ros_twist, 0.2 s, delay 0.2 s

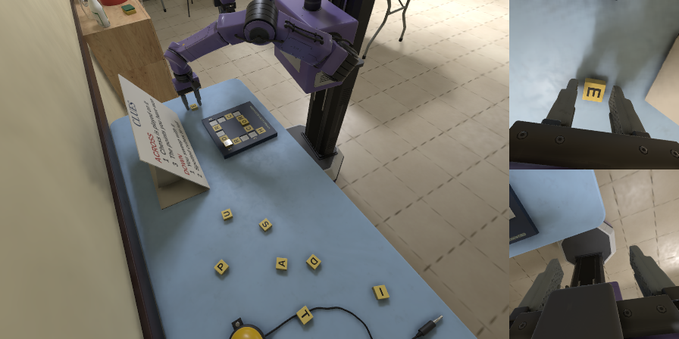R 338 -119 247, 0 0 -100, 0 -100 0, 94. L 560 -5 26, 0 0 -100, 99 15 0, 44. Base. Camera 568 882 673, -16 -58 -80, -94 34 -5

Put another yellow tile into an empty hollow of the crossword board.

right_twist: {linear: {x: 0.000, y: 0.000, z: 0.000}, angular: {x: 0.00, y: 0.00, z: 0.00}}
right_gripper: {position: 0.094}
left_twist: {linear: {x: 0.000, y: -0.002, z: -0.003}, angular: {x: 0.00, y: 0.00, z: 0.00}}
left_gripper: {position: 0.044}
cmd_vel: {linear: {x: 0.000, y: 0.000}, angular: {z: 0.00}}
